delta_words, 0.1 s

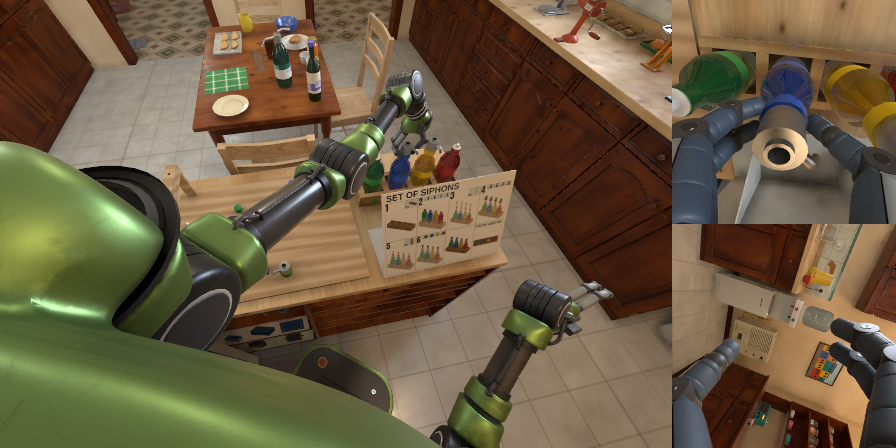R 604 635 164, 94 24 25, 12 -90 41, 80, tips 0 -49 146, 12 48 147, -12 48 147. L 237 619 679, -6 100 -1, 98 6 18, 35, tips 0 27 145, 12 -24 146, -12 -25 146. Base. Camera 835, 0 85 53, 100 0 0

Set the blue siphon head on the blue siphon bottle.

R right 0 tipaway 0 open 1t500501500i500501500m500501500 L down 1 open 5t500503500i500497500m500497500 B500500500
